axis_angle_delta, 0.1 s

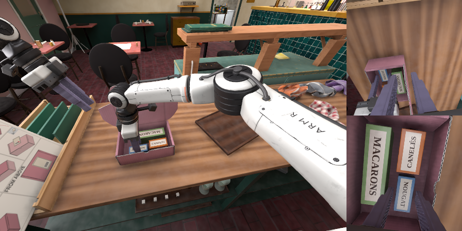R 498 62 42, 0 0 -100, -100 0 0, 46. L 601 215 215, -1 -42 -91, 100 0 -1, 30. Base. Head -12 42. Camera 152 -18 512, 73 -16 -67, -21 -98 0

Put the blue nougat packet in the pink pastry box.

right position: 0.0 -0.3 4.8; rotation: 0.98 -0.21 0.00 0.5; gripper: 5.1
left position: 0.0 0.0 0.0; rotation: 0.30 -0.47 0.83 0.1
base: 0.0 0.0 0.0
